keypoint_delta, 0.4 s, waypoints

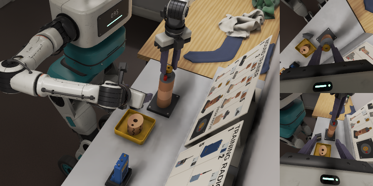R 33 845 825, 32 64 70, 91 0 -42, 80. L 153 866 982, 0 100 0, 85 0 53, 40. Base. Camera 1071, 3 72 70, 100 -5 0

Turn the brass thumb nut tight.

R500500500500501500500501500 L500499500456501528543501472 B500500500
